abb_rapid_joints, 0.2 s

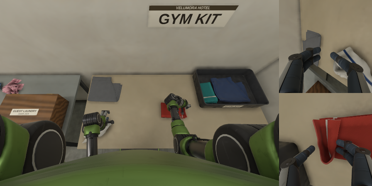R joints 1 0 68 -62 -78 -71, 419 -367 59, 0 -33 -94, 0 94 -33, 55, tips 0 -37 145, 12 36 146, -12 36 147. L joints 11 -34 121 3 -90 -13, 322 235 182, 61 -7 -79, -79 -1 -61, 25, tips 0 21 145, 12 -20 146, -12 -20 146. Torso joints 844. Base. Head 0 64. Camera 93 0 1028, 44 0 -90, 0 -100 0
T_ROB_R: MoveAbsJ [0.8,-0.4,68.2,-61.7,-78.1,-71.0], vmax, fine, tool0;
T_ROB_R: g_MoveTo 55.4;
T_ROB_R: Set_thumb [0.0,-36.6,145.3];
T_ROB_R: Set_index [11.5,36.0,146.4];
T_ROB_R: Set_middle [-11.5,35.7,146.5];
T_ROB_L: MoveAbsJ [10.7,-33.8,121.4,2.8,-90.4,-13.0], vmax, fine, tool0;
T_ROB_L: g_MoveTo 24.6;
T_ROB_L: Set_thumb [0.0,21.3,145.5];
T_ROB_L: Set_index [11.5,-20.3,146.4];
T_ROB_L: Set_middle [-11.5,-20.3,146.4];
Set_torso [843.7];
Set_base [0.0,0.0,0.0];
Set_head [-0.1,64.0];

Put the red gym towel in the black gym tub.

T_ROB_R: MoveAbsJ [4.7,-0.8,70.0,-61.0,-75.1,-74.4], vmax, fine, tool0;
T_ROB_R: g_MoveTo 55.5;
T_ROB_R: Set_thumb [0.0,-36.5,145.3];
T_ROB_R: Set_index [11.5,35.8,146.5];
T_ROB_R: Set_middle [-11.5,35.3,146.5];
T_ROB_L: g_MoveTo 24.3;
T_ROB_L: Set_index [11.5,-20.0,146.3];
T_ROB_L: Set_middle [-11.5,-20.9,146.3];
